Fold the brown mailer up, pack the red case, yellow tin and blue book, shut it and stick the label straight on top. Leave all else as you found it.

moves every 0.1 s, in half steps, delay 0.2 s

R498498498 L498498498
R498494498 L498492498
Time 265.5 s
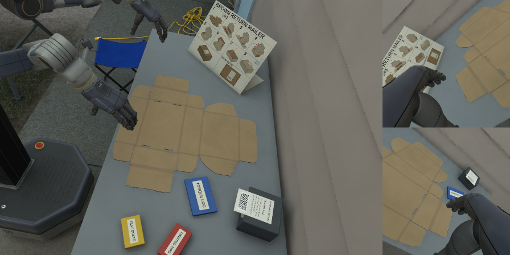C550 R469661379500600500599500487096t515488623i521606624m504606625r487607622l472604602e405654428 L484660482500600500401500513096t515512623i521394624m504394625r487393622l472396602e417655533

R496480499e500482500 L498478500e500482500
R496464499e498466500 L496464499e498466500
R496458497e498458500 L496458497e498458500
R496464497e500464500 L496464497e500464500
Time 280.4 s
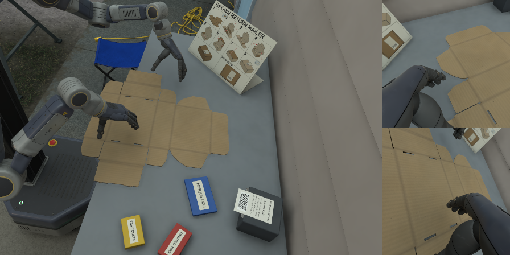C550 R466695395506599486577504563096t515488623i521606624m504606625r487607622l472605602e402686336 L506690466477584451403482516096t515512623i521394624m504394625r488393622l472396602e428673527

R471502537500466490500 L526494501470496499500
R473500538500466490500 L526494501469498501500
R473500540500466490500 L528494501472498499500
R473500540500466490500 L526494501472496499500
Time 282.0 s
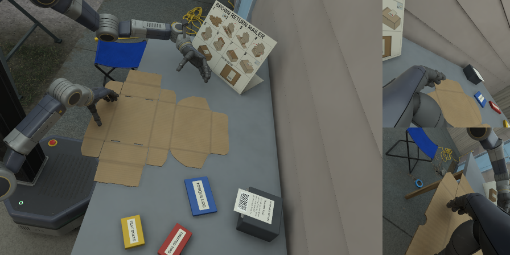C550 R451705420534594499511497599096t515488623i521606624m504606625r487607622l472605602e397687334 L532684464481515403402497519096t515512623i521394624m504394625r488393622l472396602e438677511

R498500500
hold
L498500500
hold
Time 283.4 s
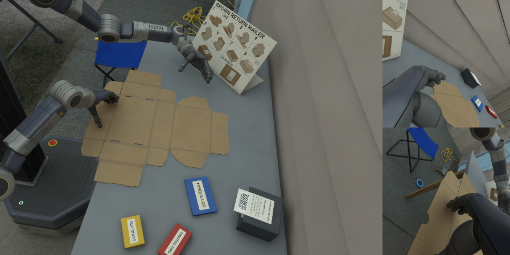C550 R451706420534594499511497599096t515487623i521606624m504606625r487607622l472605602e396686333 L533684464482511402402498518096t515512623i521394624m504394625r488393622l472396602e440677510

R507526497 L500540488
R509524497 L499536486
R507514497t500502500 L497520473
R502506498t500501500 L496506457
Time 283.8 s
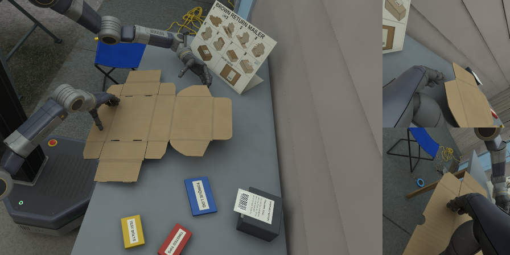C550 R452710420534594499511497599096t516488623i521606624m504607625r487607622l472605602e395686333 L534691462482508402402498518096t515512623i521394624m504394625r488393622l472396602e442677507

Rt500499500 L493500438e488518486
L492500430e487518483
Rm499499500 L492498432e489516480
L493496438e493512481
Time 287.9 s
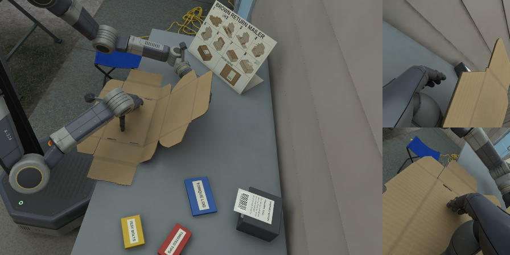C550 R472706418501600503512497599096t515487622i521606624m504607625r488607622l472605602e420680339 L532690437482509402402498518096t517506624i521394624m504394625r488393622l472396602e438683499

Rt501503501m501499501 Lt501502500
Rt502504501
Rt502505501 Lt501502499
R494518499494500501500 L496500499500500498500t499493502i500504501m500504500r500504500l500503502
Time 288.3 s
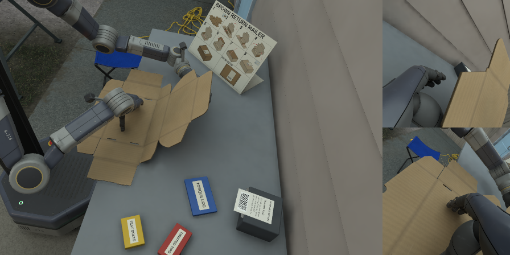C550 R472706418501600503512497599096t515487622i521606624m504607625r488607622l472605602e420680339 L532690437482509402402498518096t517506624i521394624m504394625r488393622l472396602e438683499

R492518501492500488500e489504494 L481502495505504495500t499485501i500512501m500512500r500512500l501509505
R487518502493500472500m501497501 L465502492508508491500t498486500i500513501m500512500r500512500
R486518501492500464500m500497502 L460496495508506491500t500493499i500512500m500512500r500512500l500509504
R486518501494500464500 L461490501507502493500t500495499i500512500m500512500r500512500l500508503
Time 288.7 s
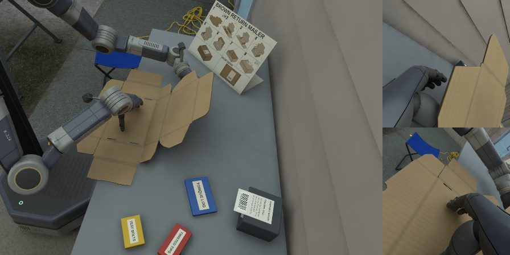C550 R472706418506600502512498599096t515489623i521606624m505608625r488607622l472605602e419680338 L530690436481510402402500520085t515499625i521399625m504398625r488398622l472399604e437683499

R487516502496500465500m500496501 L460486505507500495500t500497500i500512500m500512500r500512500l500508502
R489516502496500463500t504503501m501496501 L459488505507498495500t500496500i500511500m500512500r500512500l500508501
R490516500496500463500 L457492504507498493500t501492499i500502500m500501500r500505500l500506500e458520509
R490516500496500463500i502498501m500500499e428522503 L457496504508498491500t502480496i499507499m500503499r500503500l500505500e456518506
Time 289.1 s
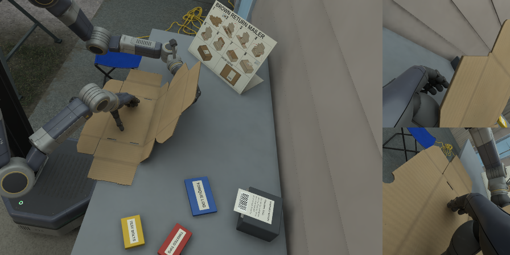C550 R470706418536593497512498599096t513489623i520607624m504606626r488607622l472605602e409685337 L521688436479518404403504522054t515486625i521417625m504416625r488416622l473412609e430687501

R492516501496500463500t507503501m499502499 L463500504516492491500t503471492i499514498m500506498r500501500
R494516501496500463500 L471502501524488488500t499508501i500502500m500504500l500502500
R494516501496500463500t508503501i504498501 L474502499527486487500t499521503r500501500
R494516501496502463500t509502501 L474502499527486487500t498530504
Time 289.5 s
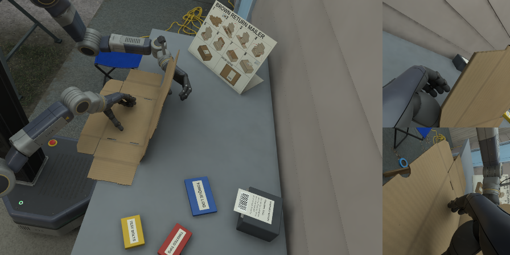C550 R469706418561579495512497599096t512489623i519607624m504605626r488607622l472605602e394690338 L513688438485529405402509519022t517462620i520429624m504422624r488420622l473418609e421691503

R494516501496502463500i505497501 L467500500523490486500t500520500i500497500
R494516501496502465500t510502500 L461498503517494485500t500513500
R494516501496502467500e458496497 L459498503513496486500t501508500
R494516499495502469500t511502501e468494494 L463500504510496488500t501504500
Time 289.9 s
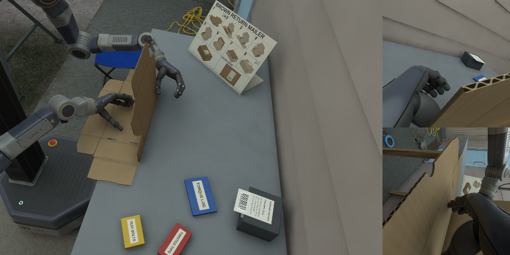C550 R469707418581558493511495599096t512489623i520607624m504606626r488607622l472605602e382689335 L507689438496546411402516513053t514490624i521422625m504422625r488421622l472419609e412695501

R494516501498502479500t512502501i504496502e483494495 L465504504512498488500t501501500
R496514501497502491500e494498499 L465508504512498488500t501499500
Ri505496502e498500500 L467510502512496490500t501498500
R498512500500500502500t512502500 L469510501514496492500t501497500
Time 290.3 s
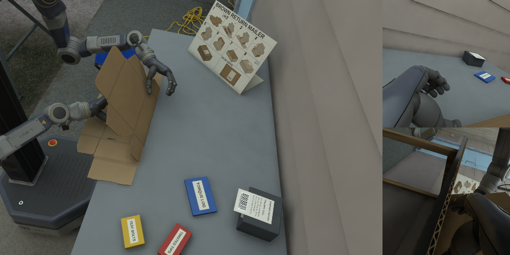C550 R468707419591541492511495599096t513489623i520607624m504606626r488607622l472605602e375687334 L500689439503553415404524512055t515492624i521422625m504422625r488421622l472419609e402698494

L473510501516496493500t500498500
L477510502513496494500t500499500
Rt509503501i506497501 L484508501509498497500t499500500
Rt507503501 L490506500507498497500
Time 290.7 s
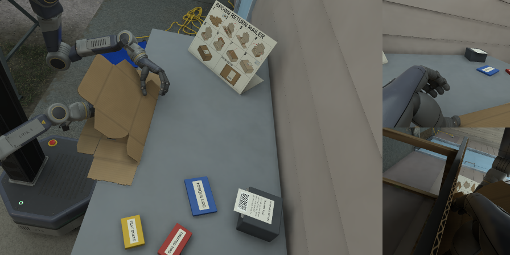C550 R468707419591540492510495599096t513489622i520606624m504606626r488607622l472605602e375687333 L494692439509561421405529512049t516486624i521422625m504422625r488421622l472419609e394700484

Rt508503501 L494510499
Rt503503501 L496516499t498506500
Rt506503500 L498522498t498507500
R498510500t501503500 L498524498t496509500
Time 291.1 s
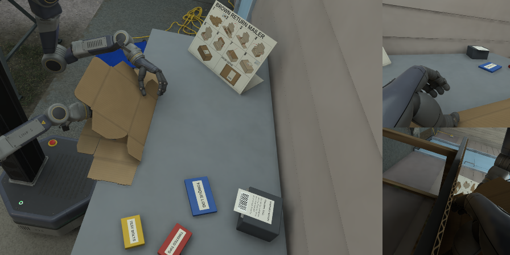C550 R468707419591540493510494599096t512489622i520606624m504606626r488607622l472605602e375687333 L492693440512565425406531511044t517481624i521422625m504422625r488421622l472419609e391700480

Rt506502501i507496501 L499526496t494510500
Rt507502501i507495502 L499528496t492512500
Rt506502501i507494502 L499528494t489513500
Rt507502501i506494502 L499524494t487514500
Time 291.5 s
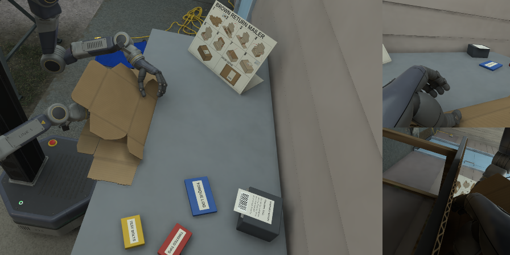C550 R468707419591540493511494599096t512490622i520605624m504606626r488607622l472605602e375687333 L492696440512565425405530511042t522479624i521422625m504422625r488421622l472419609e390700479

Ri506493502 L499524494t485516500
Lt483517500
Ri506493502 L499522494t481518499
Ri506492502 Lt479519499
Lt477521498
Ri506491502 Lt476521498
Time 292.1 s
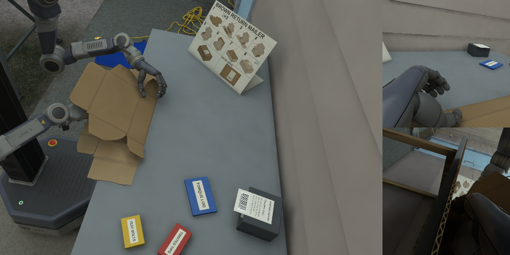C550 R468707419591540493511494599096t512490623i521605624m504606626r488607622l472605602e375687334 L492697441512565425405530511042t523479624i521422625m504422625r488421622l472419609e390700479

Ri506490503 Lt475522497
Ri506489503 Lt474523496
Ri506487503 Lt473524496
Lt473524495
Lt474525495
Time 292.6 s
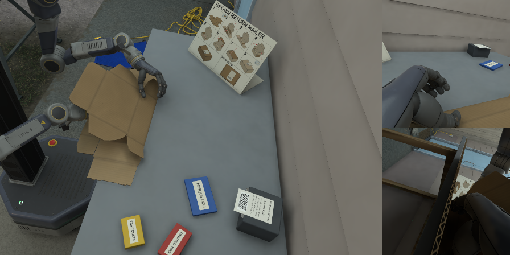C550 R468707419591540493511494599096t512490623i521604625m504606626r488607622l472605602e375687334 L492696440512564424405529511043t519480624i521422625m504422625r488421622l472419609e390700479

L498530498t474526494
Ri505488503l499500500 L498534498t474527494
hold
Lt476526494
Ri505489502 Lt475524495
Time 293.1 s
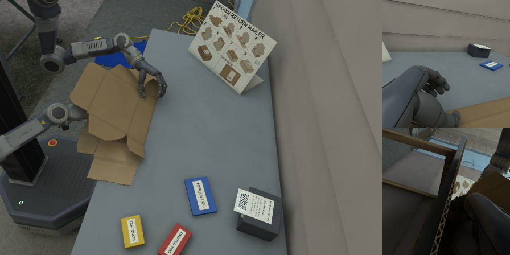C550 R468706419591540493510493599096t513489622i521602625m504606626r488607622l472604602e375687334 L492696440512564424405530510043t520480625i521422625m504422625r488421622l472419609e390700479

L497532495t481524496
Lt478521495
Lt479521496
Lt479520496
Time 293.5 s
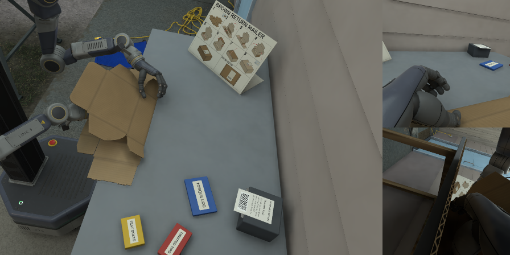C550 R468706419591540493510493599096t513489622i521601625m504606626r488607622l472604602e375687334 L492697440512564424405529510042t521479624i521422625m504422625r488421622l472419609e390700479

Lt482519497
Lt483519497
Lt484518497
Lt486518498
Lt487518498
Lt488518498
hold
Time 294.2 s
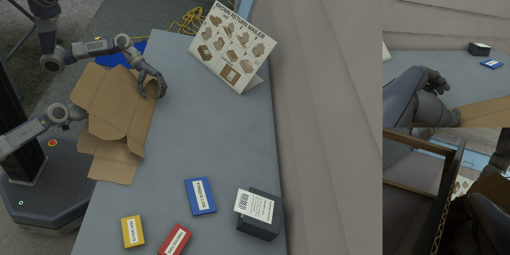C550 R468706419591540493510493599096t513489622i521601625m504606626r488607622l472604602e375687334 L492697440511565425405529511041t522477623i521422625m504422625r488421622l472419609e390700479

hold
Lt487518499
Rt504503501l499501499
hold
Rt505503501l499500500
Rl499503498
hold
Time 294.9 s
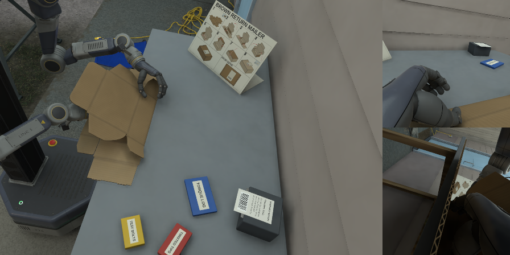C550 R468706419591540493510493599096t513489622i521601625m504606626r488607622l472604602e375687333 L492697441511565425405529511039t524476621i521422625m504422625r488421622l472419609e390700479

Rl499502499 Lt487519500
Rl498502498 Lt485520500
Rl499497501 Lt489521500
Rl499496502 Lt484520500
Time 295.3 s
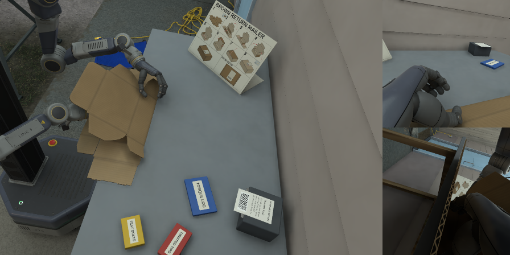C550 R468707419591540493510493599096t513489622i521601625m504606626r488607622l472606601e375687333 L492697441511565425405529511038t526475620i521422625m504422625r488421622l472419609e390700479

Rl500496503
Rl500495503 Lt486521501
Rt506502501l500495503 Lt485521501
Rl500494503
Rt505503500l501494503 Lt484520501
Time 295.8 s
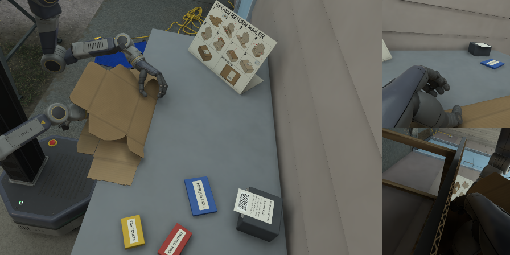C550 R468706419591540493510493599096t513489622i521601625m504606626r488607622l472602603e375687333 L492697441511565425405529511037t527474620i521422625m504422625r488421622l472419609e390700479

Rt506503500
Rt505503500
Rt506502501l500504498 Lt483520500
Rt505502501l499507497
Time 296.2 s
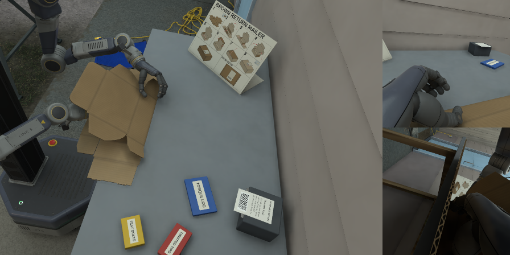C550 R468706419591540493510493599096t513489622i521601625m504606626r488607622l473595606e375687333 L492697441511565425405529511038t527475621i521422625m504422625r488421622l472419609e390700479

Rl499507497 Lt482519500
Rt506502501
Rt505502500l499503498 Lt481519499
Rt503502501l499503498 Lt481519499
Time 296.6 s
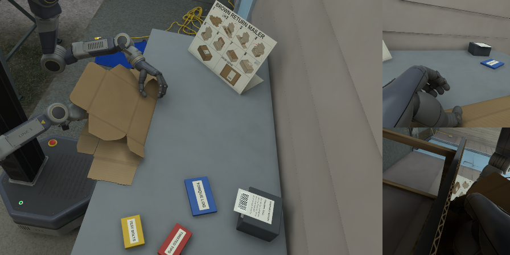C550 R468706419591540493510493599096t513490622i521601625m504606626r488607622l473602604e375687333 L492697441511565425405529511038t526475621i521422625m504422625r488421622l472419609e390700479

Rt505502501l499504498
Rt504502501 Lt480520500
Rt506502500l499502499 Lt480520500
Rt504502500l499500500 Lt479520500
Rt506502500
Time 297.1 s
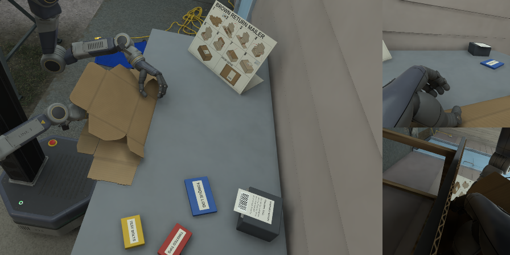C550 R468706419591540493510493599096t513490623i521601625m504606626r488607622l472605601e375687334 L492697441511565425405529511038t525475621i521422625m504422625r488421622l472419609e390700479

Rt501502501 Lt478519499
Rt506501501l499499501
Lt478518499
Rt505501500
Rt504502500 Lt477518499
Rt506502500
Rt505501501 Lt477518498
Lt477518498
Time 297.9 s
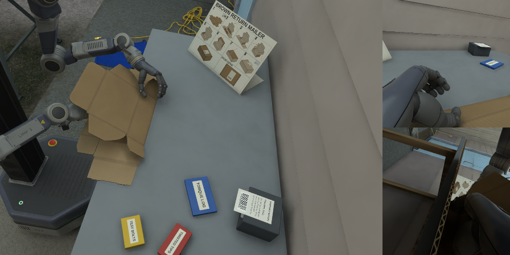C550 R468706419591540493510493599096t513490622i521601625m504606626r488607622l472605602e375687334 L492697440511565425405528511038t523475622i521422625m504422625r488421622l472419609e390700479

Rl498500500 Lt477518498
Rt501502500 Lt477518498
Rt506502500
Lt476518498
Rt506501501
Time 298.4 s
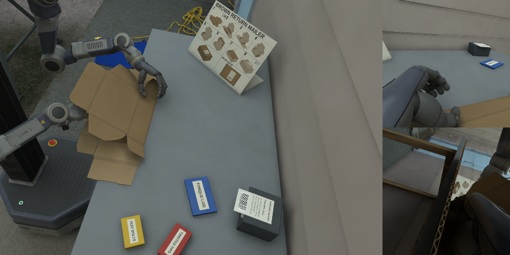C550 R468706419591540493510493599096t513490622i521601625m504606626r488607622l472604603e375687334 L492697440511565425405528511038t523475621i521422625m504422625r488421622l472419609e390700479

hold
Lt476518498
Rt504501500
Rt503502500 Lt475518498
Rt505501500l498502499
Rt501502500
Rt504501501
Rt506501501l499501499
